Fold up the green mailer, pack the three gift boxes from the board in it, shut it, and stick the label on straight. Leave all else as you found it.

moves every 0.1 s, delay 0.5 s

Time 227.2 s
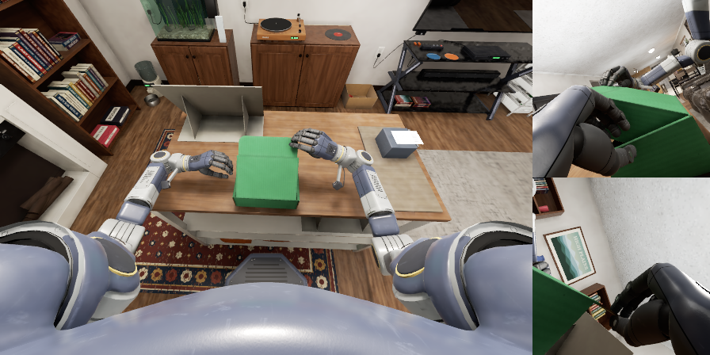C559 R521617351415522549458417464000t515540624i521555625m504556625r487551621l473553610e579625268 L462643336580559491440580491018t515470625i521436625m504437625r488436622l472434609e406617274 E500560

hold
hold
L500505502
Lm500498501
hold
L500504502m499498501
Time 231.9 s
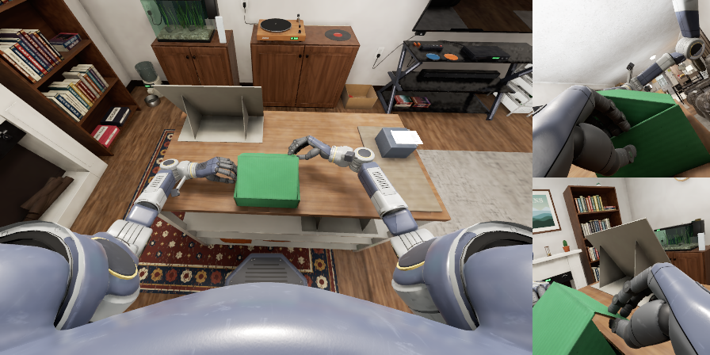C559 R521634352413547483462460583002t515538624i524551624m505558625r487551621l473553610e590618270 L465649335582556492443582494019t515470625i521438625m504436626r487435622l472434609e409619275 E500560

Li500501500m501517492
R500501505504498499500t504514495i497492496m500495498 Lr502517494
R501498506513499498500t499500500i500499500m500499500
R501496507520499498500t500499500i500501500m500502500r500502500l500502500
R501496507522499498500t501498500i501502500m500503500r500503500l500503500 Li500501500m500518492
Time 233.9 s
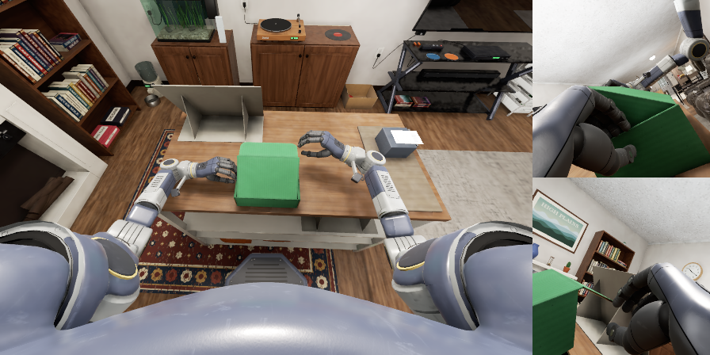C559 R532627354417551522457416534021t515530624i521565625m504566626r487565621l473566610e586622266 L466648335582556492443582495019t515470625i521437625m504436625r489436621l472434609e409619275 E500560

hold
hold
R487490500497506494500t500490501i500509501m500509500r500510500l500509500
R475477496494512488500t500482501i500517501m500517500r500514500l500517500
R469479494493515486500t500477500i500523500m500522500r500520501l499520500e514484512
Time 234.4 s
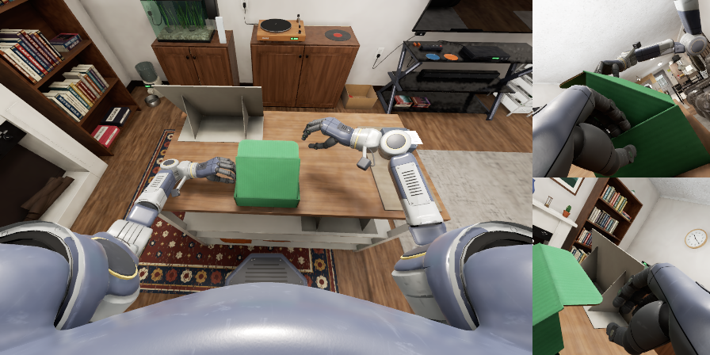C559 R533614352444578527439439550020t515529624i521565625m504565625r487565621l473567610e597615262 L466649335582556492443582495019t515470625i521437626m503436625r487436621l472434609e409619275 E500560

R469489496491517487500l500513499e502491523
R470495499490520488500m500509499r500511500 Li499501500
R470498500490521489500i500502500m500503500l500503499
R471501500489520490500m500501500r500503499
R473502499487519490500
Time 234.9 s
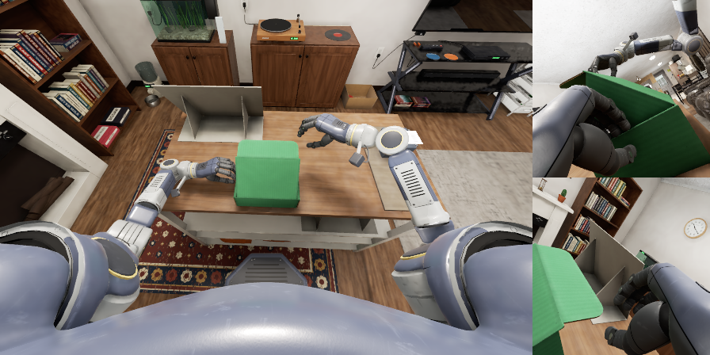C559 R528609350454585528438448558037t515521625i521573626m504573626r487573622l473575610e602610265 L465649335582556492443582495019t515470625i521437625m503437625r487436621l472434609e409619275 E500560

R476504496484517491500e471469555
R480506494481515492500e470470546
R482508493480514493500e466478536 Li501501500
R482509492479513494500e466481529
R487507495484509495500e477483520 Li501501499r501516495
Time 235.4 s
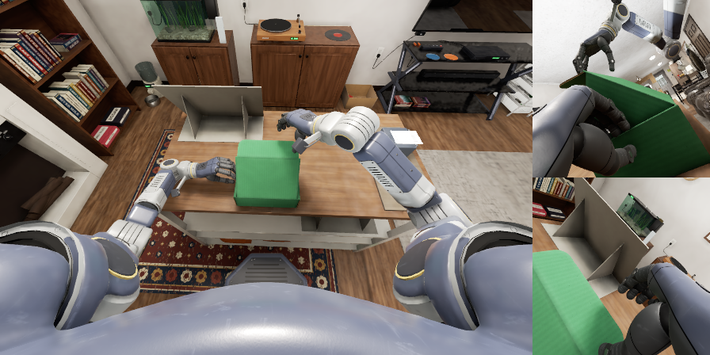C559 R513606347484596521454474585070t515505624i521589625m504589625r487590622l473589609e596603290 L466649335582556492443582495019t515470625i520436626m503437625r487436621l472434609e409619275 E500560

R494503500493504498500e490490509
R498502502
Li500502500
Lm502519491
hold
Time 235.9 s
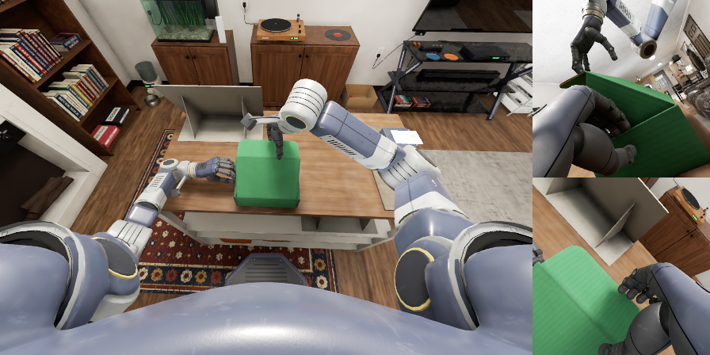C559 R503608340501599488480511597070t515504624i521589626m504589625r487590621l472591609e578590312 L466648335582556492443582495019t515470625i521436626m503437625r487436621l472434609e409619275 E500560

hold
R497502504 Li499501500
hold
hold
Lm499518492r501515494
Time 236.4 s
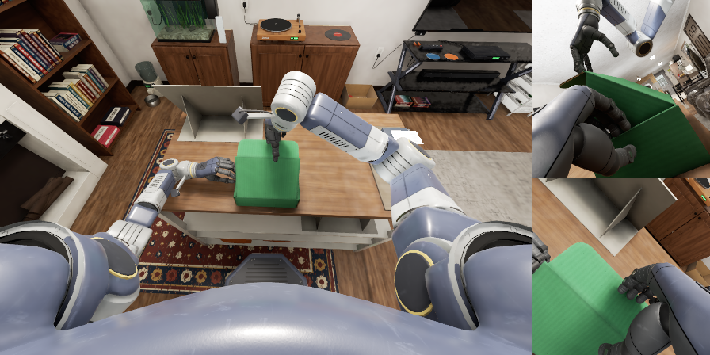C559 R502608339502598483483517597070t515504624i521589626m504589625r487590621l472591609e576588314 L466648335582556493443582495018t515470625i522437625m504437625r487436622l472434609e409619275 E500560

hold
R499507505499500499500 Li500502499
R499516508498500499500
R499521510
R499522512501500501500
R499522513504500501500 Li500501500m500517492r501515495
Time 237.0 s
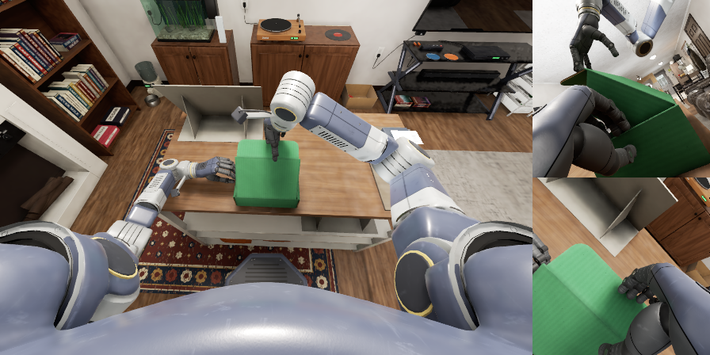C559 R502608339502598483483517597070t515504624i521589626m504589625r487590621l472591609e576588314 L466648335582556493443582495018t515470625i521437626m505437625r487436622l472434609e409619275 E500560

R500522512504500501500
R499522510503500500500e507507493
R499523507m500501500
R499523503496500500500
R498522498491500499500
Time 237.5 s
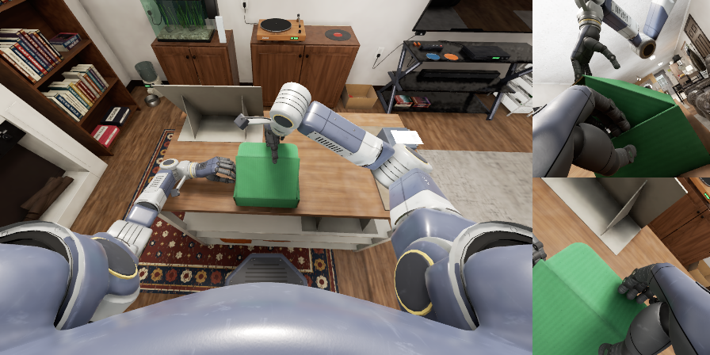C559 R502616343502599483483517597070t515504624i521589626m504589625r487590621l472591609e576591312 L466648335582556492443582495018t515470625i521437625m505437625r487436621l472434609e409619275 E500560

R498520493489499498500
R497518489489499498500 Lr502515495
R498519491492500498500i500497500m501499500
R498521497495500499500
R499521503501500500500i500495500e506507492
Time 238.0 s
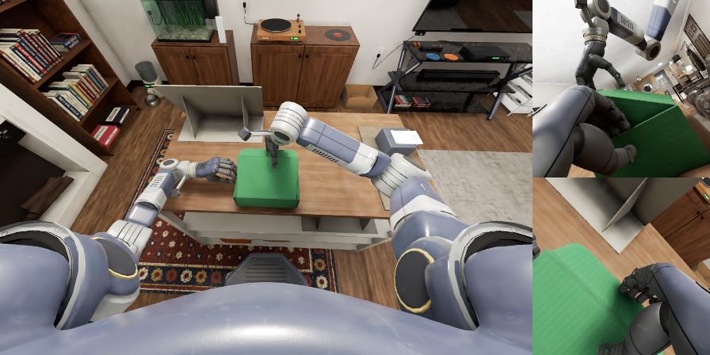C559 R502627345502599484484517597071t515504624i521590625m504590625r487590621l472591609e578596309 L466648335582556492443582495018t515470625i521437625m504437625r487436622l472434609e409619275 E500560

R500520506510500502500i500494500m500498500e512510486
R499515505511499502500m500499500
R499508503i501495501
R499506502501500500500
Rm499500500
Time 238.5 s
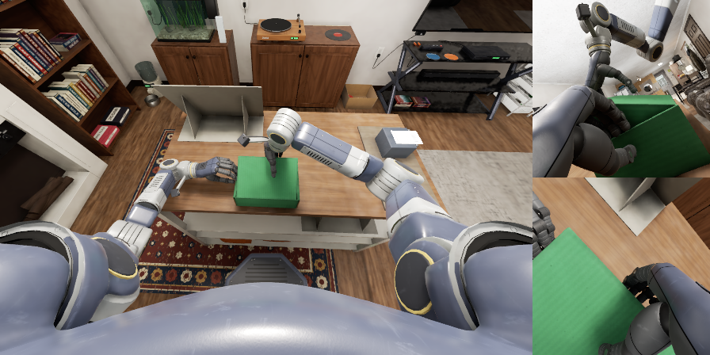C559 R502636340504596472484529595072t515504624i521592625m505590625r487590621l472591609e576599308 L466648335582556492443582495018t515470625i521437625m504437625r487436622l472434609e409619275 E500560

Lr501514494
R499505502t501502501
R497503506503500500500
R494501512506500501500i500497500 Lm501516493
R494501514510500502500i500499500 Lr502514495
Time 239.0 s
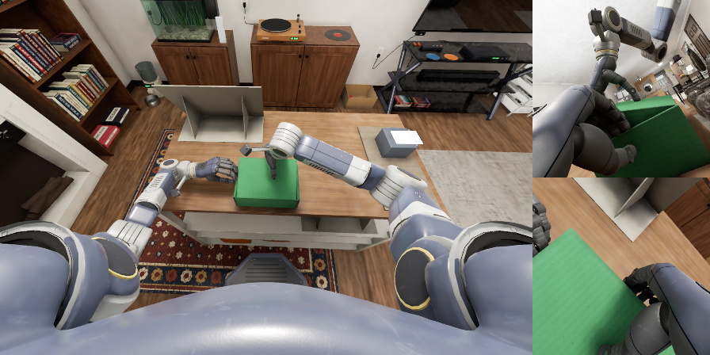C559 R502640342502598482483518597070t515503624i521589625m505589625r487590621l472591609e578602305 L466649335582556492443582495018t515470625i521437625m504437625r487436622l472434609e409619275 E500560

R497503512514500502500t503507501i500502500
R499506508516500502500t504512501i500503500
R499510506516500503500t503514501
R499512505514500503500t503514501e511511483
R499513503509500502500 Li501501500r500514495
R499510503505500501500 Lm499516493
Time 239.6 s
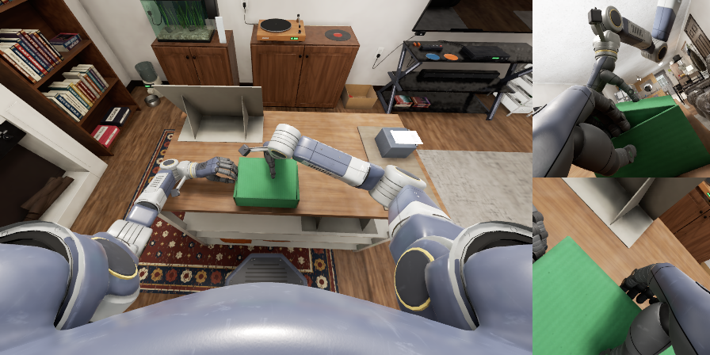C559 R500639345501599489483511598076t513496624i521586626m504589625r487590621l472591609e578602305 L465648335582556492443582495018t515470625i521437625m505437625r488436621l472434609e409619275 E500560

Li500501500
R499506504t501503500
Rt501502500
Rt501501500
Rt501500500 L499513503
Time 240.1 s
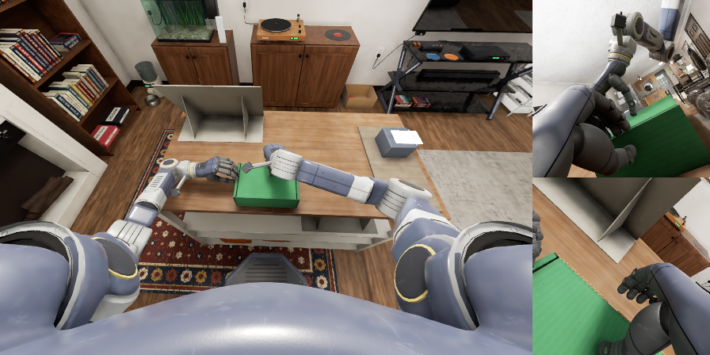C559 R500643347497599513483486598066t516508625i522589626m504589625r487590621l472591609e582607298 L465648335582556493443582494018t515470625i521437625m505437625r488436621l472434609e409619275 E500560

L499503503
Rt500499500 L495495503e493503480
L489490504497500502500m501512494e490500481
R500499502500500499500t497498500 L479487503i500499500m501507496r501505498e489499481
R501490502498500498500t495498500 L471487501499500502500m500495502r500493503e487498481
R508481502497500499500t497498500 L465489496498498507500m500488506r499488504e484497473
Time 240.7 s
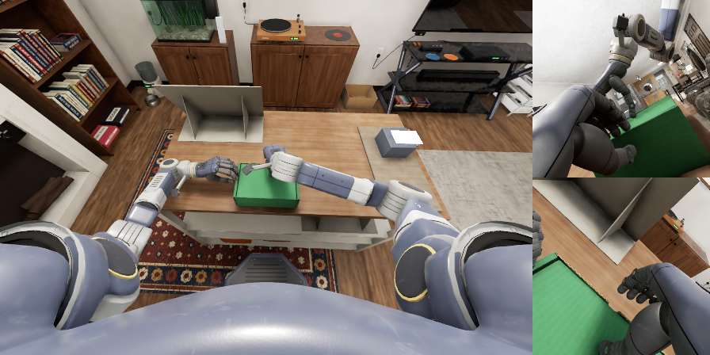C559 R500643347496599515483485597066t516507624i522589626m504589625r487590621l472591609e582607298 L466648335582557492443582495018t515470625i521437626m503437625r487437621l472434609e409619275 E500560

R519480500494500499500t499498500 L459490490497496514500m500487505r499489504e480496463
R532483498492500499500 L456490485496495519500m500492503e478494459
R542486497491499498500 L455490484495495520500m500496501r500497501e478490461
R545488497491499498500 L456490485495495520500e480487464
R541490497492500499500 L456490486496495520500e481485467
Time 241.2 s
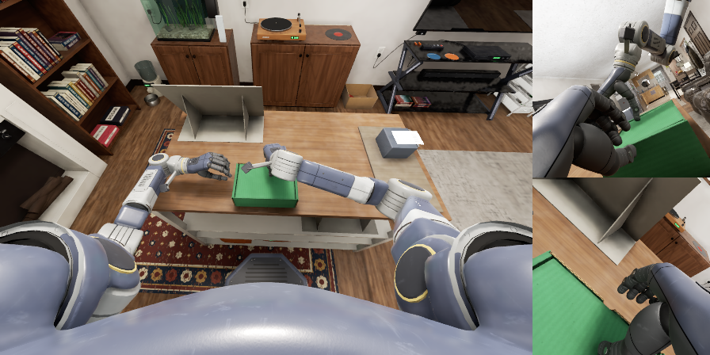C559 R500641346497599512483487598068t516506624i522589626m504589625r487590621l472591609e583606298 L459641334580560490440579492012t515470625i521437625m504450620r489448618l472434609e405617271 E500560

R528495498494500499500 L455490486496495519500e481484468
R512499501 L455491485495495519500e482482469
L455491485495495520500e484480470
L455491485496496520500e486479471
L467494490497497514500e490484476
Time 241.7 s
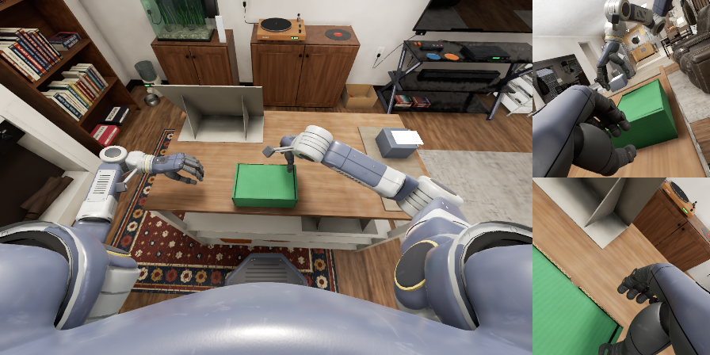C559 R518631344499600498482501598069t515505624i522589626m504589625r487590621l472591609e594600294 L434636326557582492418555481018t515470625i521437625m504437625r488436622l472434609e393611258 E500560

L487498497
hold
L501501502500500500500
L500501502
hold
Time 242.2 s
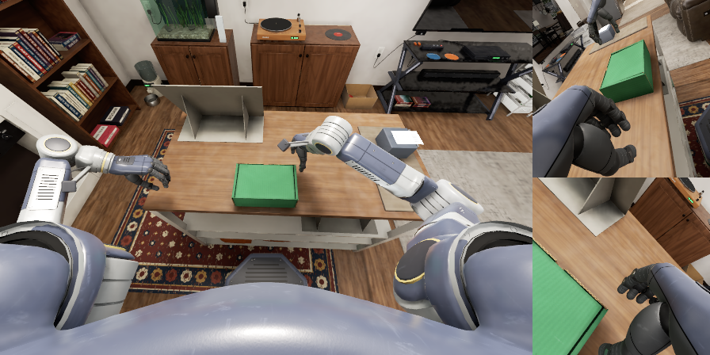C559 R526629343500600493482507598069t515504624i521589626m504589625r487590621l472591609e599598291 L407630316523597489407519469019t515470625i521437625m504437625r488436622l472434609e383600248 E500560

hold
R501502501
R502502501 L500501503
R502502501
R501502501 L500501502
hold
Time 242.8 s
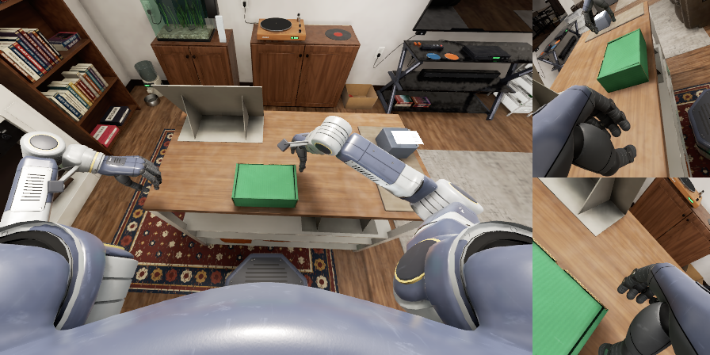C559 R526629343500600493482507598069t515504624i521589626m504589625r487590621l472591609e599598291 L404629315519598488406514467019t515470625i521437625m504437625r488436622l472434609e381597247 E500560

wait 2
Rt500499500i499502500m500497499
Rt500494500i497507500m501480493r500489499l501496501
Rt500488500i495512500m501463476r501464485l504473501
Rt500486499i495511499m502462462r502453461l507451482
Rt501490498i497509498m502477459r502467453l506455458
Rr502486465l503479454
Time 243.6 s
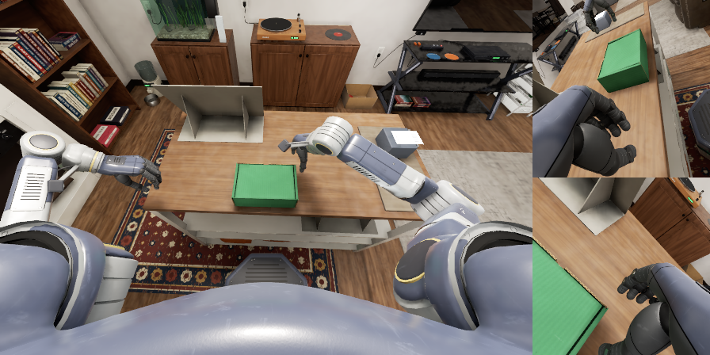C559 R526629343500600493482507598069t515504624i521589626m504589625r487590621l472591609e599598291 L404629315519598488406514467019t515470625i521437625m504437625r488436622l472434609e381597247 E500560

Rm500499490r501498485l500497472
Rm500499497l500502489
Rt500499500r500500498
Rr500500498l500501497
Rr500500498
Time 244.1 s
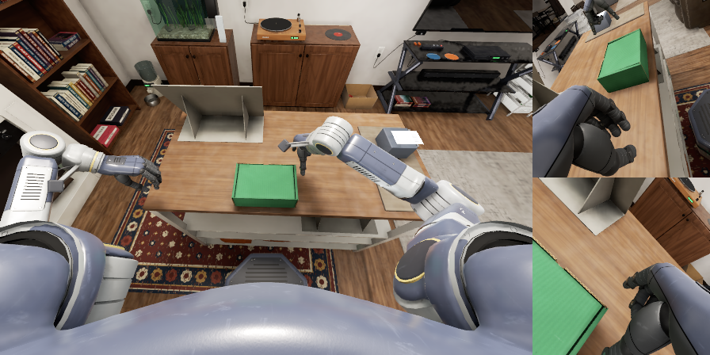C559 R526629343500600493482507598069t515490624i516603625m506545586r489542585l479541590e599598290 L404629315519598488406514467019t515470625i521437625m504437625r488436622l472434609e381597247 E500560

Rr500500498l500500499
Rr500500498 B499496502
B498486508
B496473516
L504499501500500501500 B494460523
B493450528
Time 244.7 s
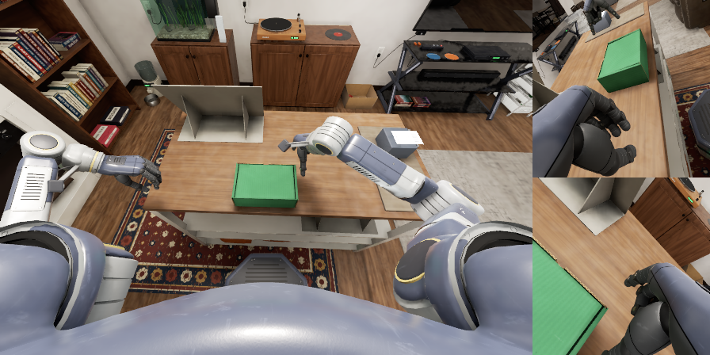C559 R526629343500600493482507598072t515487623i516606624m506543575r490540568l479539560e599598290 L404629315519598488406514467019t515470625i521437625m504437625r488436622l472434609e381597247 E500560

B493443532
R501502502 B492440534
B492441534
B493445532
B493451528
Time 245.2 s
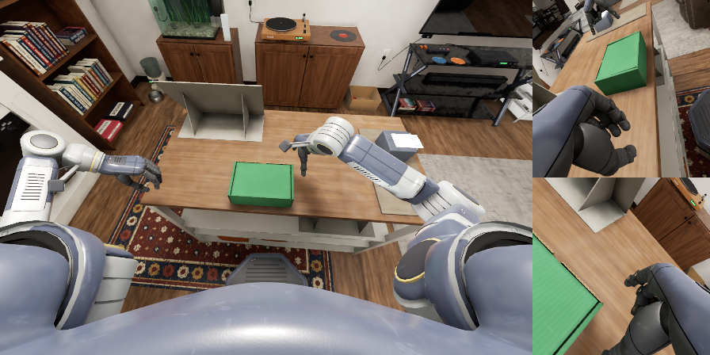C559 R527629342501600493482507598072t515488623i516606624m506543575r490540566l479539559e602598289 L405629315519597488407514467019t515470625i521437625m504437625r488436622l472434609e384597247 E500560

B494460523
B496472516
B498485509
hold
hold
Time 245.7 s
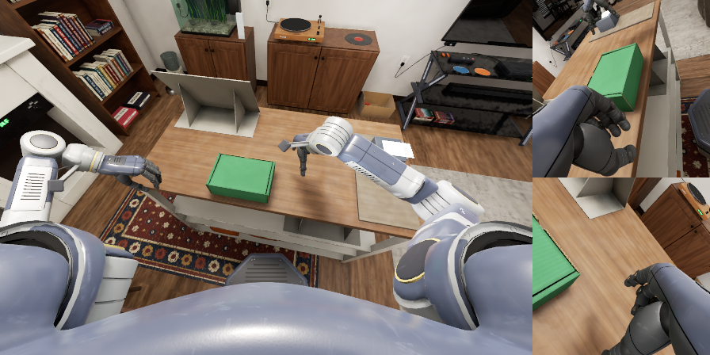C559 R526629343500600493482506598072t515488623i516606624m506543575r490540566l479539559e598598291 L403628315518598488406513467019t515470625i521437625m504437625r488436622l472434609e381597248 E500560

hold
hold
hold
hold
hold
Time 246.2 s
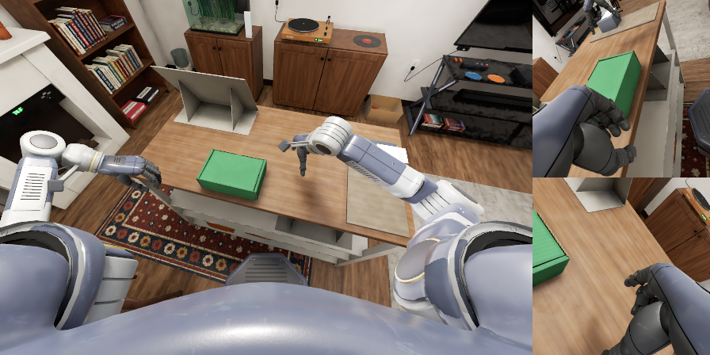C559 R525629343500600493482506598072t515488623i516606624m506543575r490540566l479539559e597598291 L403628315518598488406513467019t515470625i521437625m504437625r488436622l472434609e380597248 E500560

hold
hold
hold
hold
L501501502
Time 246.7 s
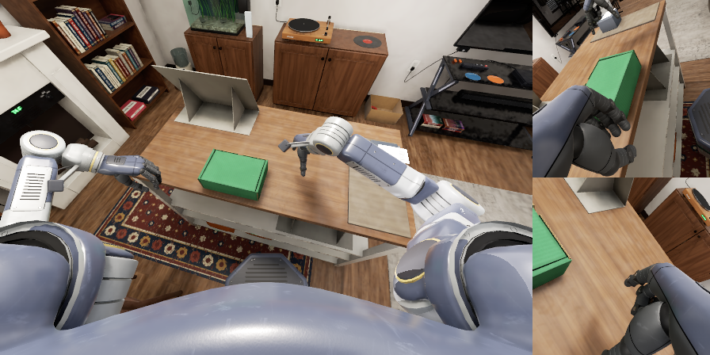C559 R526629343500600493482506598072t515488623i516606624m506543575r490540566l479539559e599598290 L404628315518598488406513467019t515470625i521437625m504437625r488436622l472434609e381597247 E500560

hold
hold
E493496
E473484
E449469
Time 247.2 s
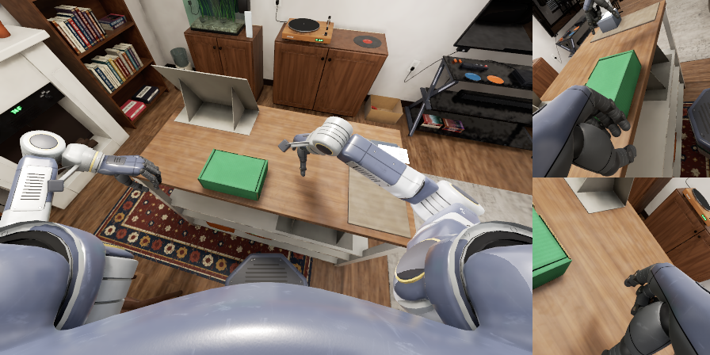C559 R526629343500600493482507598072t515488623i516606624m506543575r490540566l479539559e599598290 L404629315518598488406514467019t515470625i521437625m504437625r488436622l472434609e381597247 E500560

E436461
E445466
hold
hold
hold
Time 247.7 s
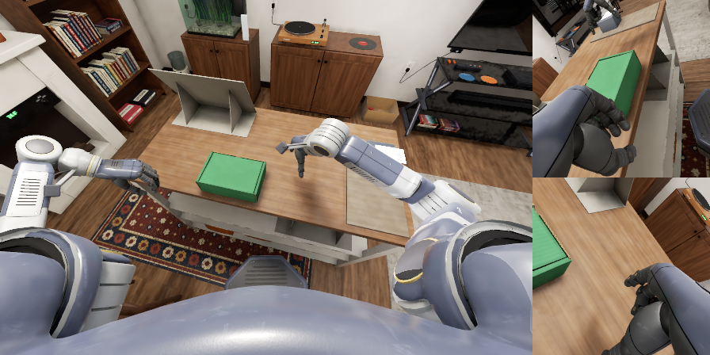C558 R522629343501600493479507598072t515488623i516606624m506543575r490540566l479539559e597598294 L401629311519598489408514464019t515470625i521437625m504437625r488436622l472434609e381598243 E498559

hold
hold
hold
hold
hold
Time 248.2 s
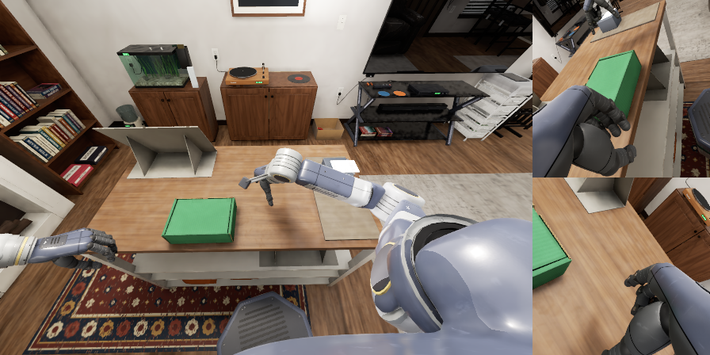C549 R494632344502600494456507590072t515488623i516606624m506543575r490540566l479539559e579602314 L384632284521598494419514443019t515470625i521437625m504437625r488436622l472434609e381601212 E484550

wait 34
R521502512499511500500t499505501i499494501
R541502522498522499500t499515502i499485502
R548502525497526499500t500516501i500484501e521502482
R547502525497526500500t500512500i500487500e520500483
R547502525497526500500t500510500i500489500e518500483
R547502525496526499500t500513500i500487500e515500485
R547502525495526500500t500513500i500488500e513499487
R547503525495526501500t500510500i500489500e513498488
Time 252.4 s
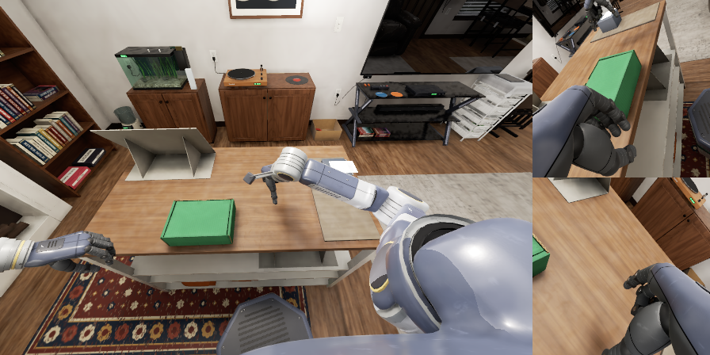C549 R502632348501600492471508595062t515494624i515598625m506543575r490540566l479539559e582603311 L384632283521598494419514442019t515470625i521437625m504437625r488436622l472434609e382601212 E484550

R547503525495526501500t500508500i500495500e512498490
R547502525495526501500t500499500e510497492
R548502525494526502500t501510498i501487498m500500498r500501498l500500499e510496493
R548503525494526504500t500501500i500498500m500501500r500501500l500499500e510495494
R548503525494526505500t501511498i501491498m500500498r500500499l500500499e509494495
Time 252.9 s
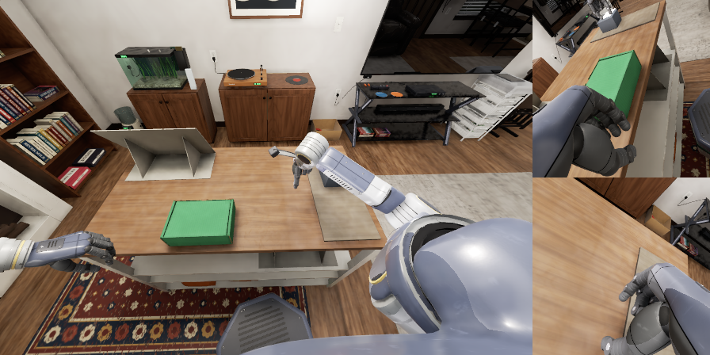C549 R528633361495599486520515597030t515515625i515577625m506543575r490540566l479539559e588602306 L384632283521598494419514442019t515470625i521437625m504437625r488436622l472434609e381601212 E484550

R547502524494525506500t499499501i499505501m500500501r500500501l500500501e508493496
R547502524495525507500e508491498
R547503524495525508500e508490500
R548503524496525508500t500498500e507488501
R548503524497525508500e505486503 L499501501
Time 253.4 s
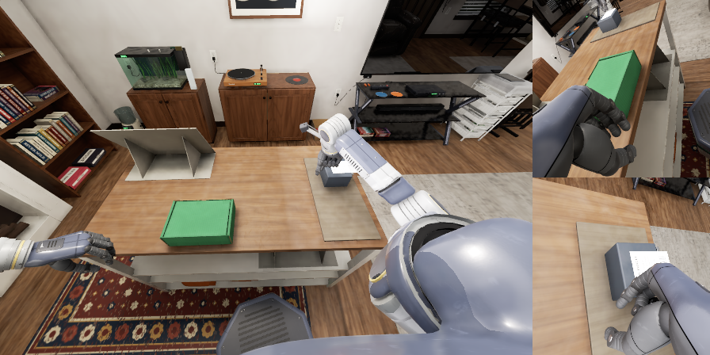C549 R554633373482596480563527573014t515525624i516565625m506543573r490541565l479539559e590599306 L384632283521598494419514442019t515470625i521437625m504437625r488436622l472434609e381601212 E484550

R548504524498525509500e505482506
R545504524498523509500
R529503517499515505500
hold
R502503505500501500500
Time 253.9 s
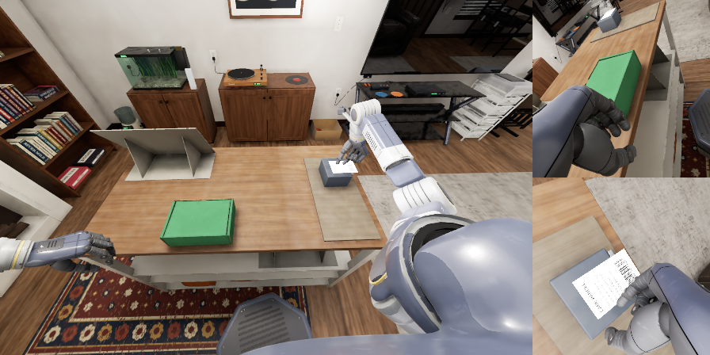C549 R579633385459590485584544533017t515524625i515570626m506543574r490541566l478539560e589592312 L384632283521598494419514442019t515470625i521437625m504437625r488436622l472434609e381601212 E484550

hold
hold
R507512504
R511521504
R508521504500500500500
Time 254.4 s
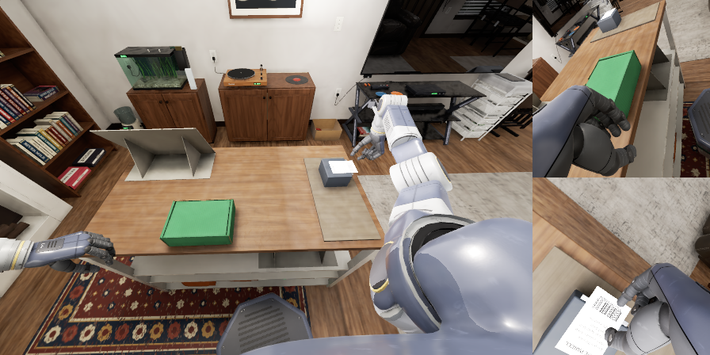C549 R596633393445584498584555504018t515523624i515570626m506543574r490541566l478539560e584581320 L384632283521598494419513442019t515470625i521437625m504437625r488436622l472434609e381601211 E484550

R503517505
R501517505
R499518506
R496516506
R493512505
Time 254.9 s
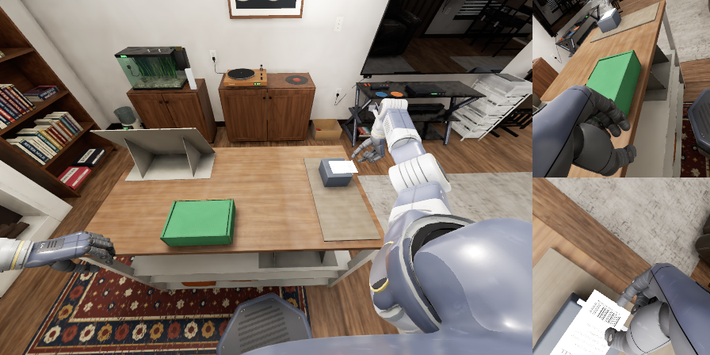C549 R598637393445584498584555504018t515523624i515570626m506543574r490541566l478539560e584582320 L384632283521598494419513442019t515470625i521437625m504437625r488436622l472434609e381601211 E484550

R490508505
R489504504
R493503504
hold
hold
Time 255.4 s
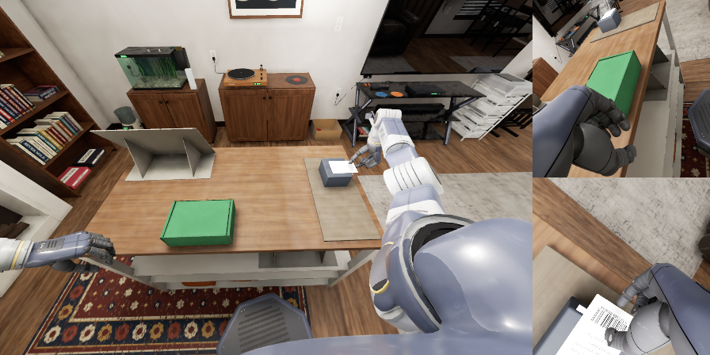C549 R597645393445584498584555504018t515523624i515570626m506543574r490541566l478539560e582585320 L384632283521598494419513442019t515470625i521437625m504437625r488436622l472434609e381601211 E484550

R502500505t500505500i500495500
R502498505t500506500i500494500
R502498505i500494500
R502498505t500505500i500494500
R502498505t500504500i500494500
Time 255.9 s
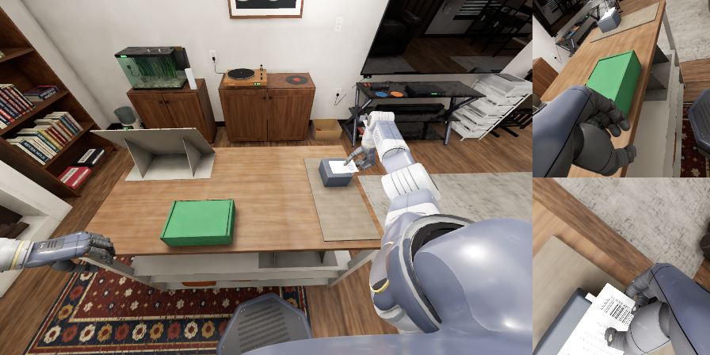C549 R593647392446584498584554504018t515523624i515570626m506543574r490541566l478539560e582589319 L384632283521598494419513442019t515470625i521437625m504437625r488436622l472434609e381601211 E484550

R502498505t500504500i501493500
R502498505t500504500i501493500
R502498505t500505500i501493500
R502499505t500505500i501494499
R502500505t500505500
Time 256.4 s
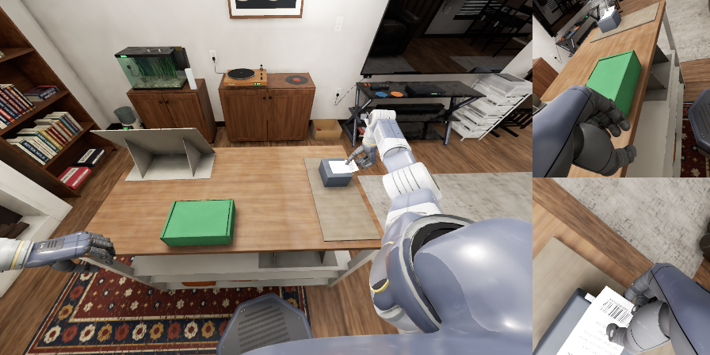C549 R593645393446584499584555504009t515530624i515563626m506543574r490541566l478539560e583588319 L384632283521598494419513442019t515470625i521437625m504437625r488436622l472434609e381601211 E484550

Rt500505500
Rt500502500
Rt500504498i500495498m500500499r500500499l501500499
Rt501508497i502490497m500500497r500500497l501500497
Rt501511496i502488496
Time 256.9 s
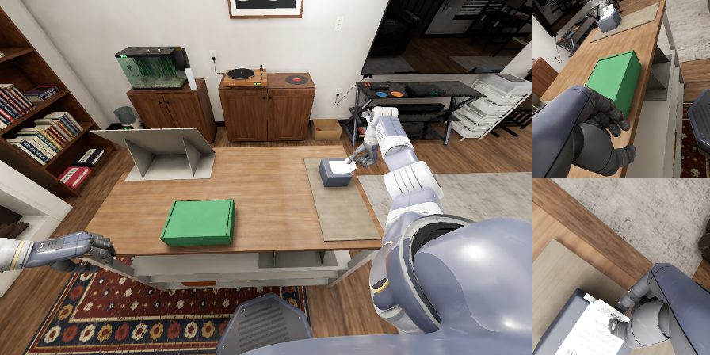C549 R594643393445584498584555504000t515536625i517553626m506543574r490541566l478539560e583587319 L384632283521598494419513442019t515470625i521437625m504437625r488436622l472434609e381601211 E484550

Rm500500497r500500497l501500497
Rt501512496m500500497r500500497l501500497
Ri502489496m500500497r500500497
R500502504m500500497r500500497l500500498
Rm500500497r500500497l500500498
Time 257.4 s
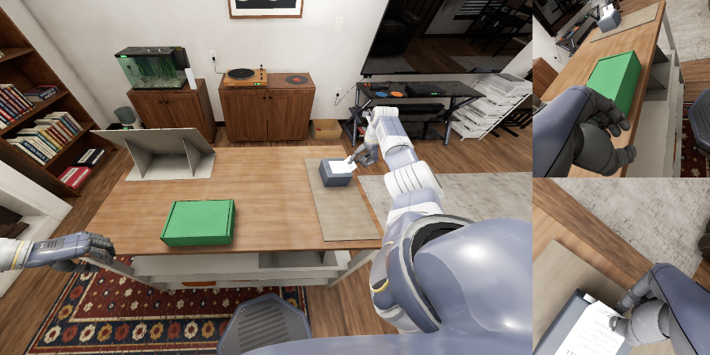C549 R594643393445584498584555504000t515539624i517552625m506543573r490541565l479539559e583587319 L384632283521598494419513442019t515470625i521437625m504437625r488436622l472434609e381601211 E484550

Rm500500497l500500498
Rm500500497r500501498l500501498
hold
Rm500501498r499501498
R499499504
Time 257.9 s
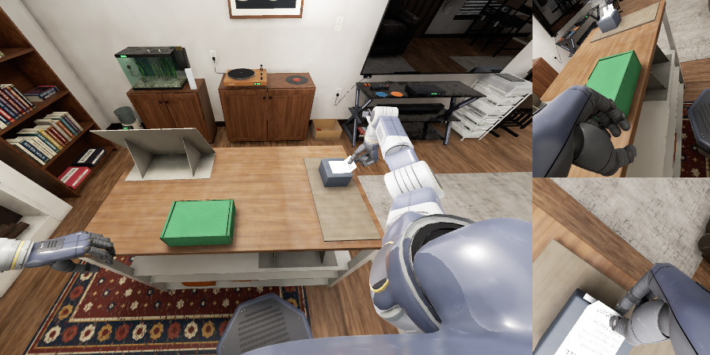C549 R594642392446584499584555504000t515540624i517550625m506543568r490540560l479539554e583587319 L384632283521598494419513442019t515470625i521437625m504437625r488436622l472434609e381601211 E484550

R496493504r499501499l500501499
R493489504
R492487504
R493487503m500501499r500502499l500501500
R493486503
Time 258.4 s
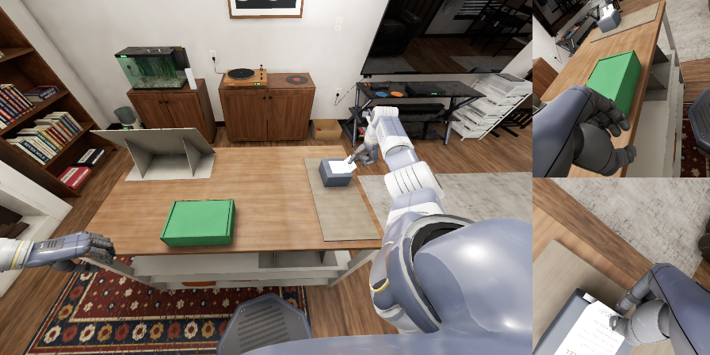C549 R594643392446584498584554504000t515539624i518550625m506544564r490541557l479540552e583587319 L384632283521598494419513442019t515470625i521437625m504437625r488436622l472434609e381601211 E484550

R493485504e515499489
R492484504
R494483503
R498482503
R503479504
